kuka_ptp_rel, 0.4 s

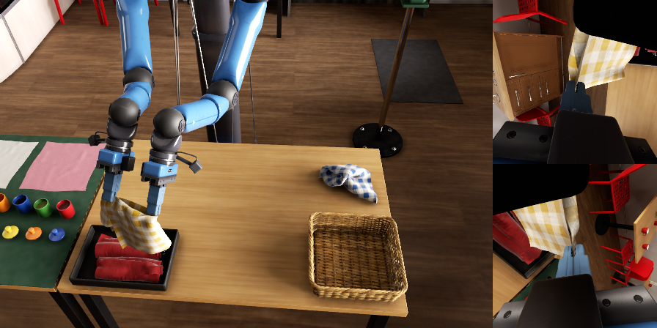R joints -21 49 69 -18 -80 -65, 785 -26 305, 66 -9 -75, 74 -9 66, 4. L joints -9 47 72 -1 -79 -88, 803 103 303, 65 -8 -76, -75 10 -65, 2. Torso joints 682. Base. Camera 1403 510 1156, -67 -18 -72, -22 97 -3

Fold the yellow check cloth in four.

R: PTP_REL {A1 -0.37, A2 0.21, A3 -0.38, A4 -0.39, A5 0.03, A6 0.26}
R: GRIP(5.7)
L: PTP_REL {A1 0.38, A2 -0.18, A3 0.31, A4 0.41, A5 -0.07, A6 -0.24}
L: GRIP(5.6)
SET_base({forward 0.0, left 7.1, turn_left 0.27})
